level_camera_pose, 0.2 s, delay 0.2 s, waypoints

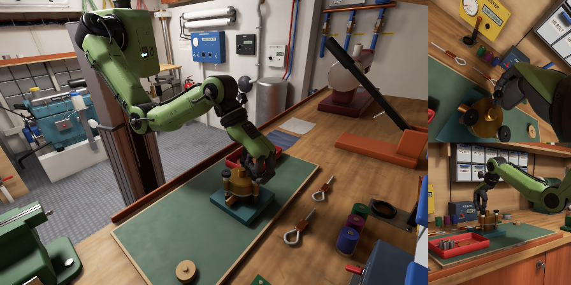R 84 325 412, -3 100 -2, 70 0 -71, 14, tips 15 30 124, 24 59 125, 5 60 124, -10 43 56. Camera 1347, -3 48 88, 100 6 0
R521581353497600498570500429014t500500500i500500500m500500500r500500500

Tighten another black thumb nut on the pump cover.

R521581353513599507548500412001t504534485i497486495m500485493
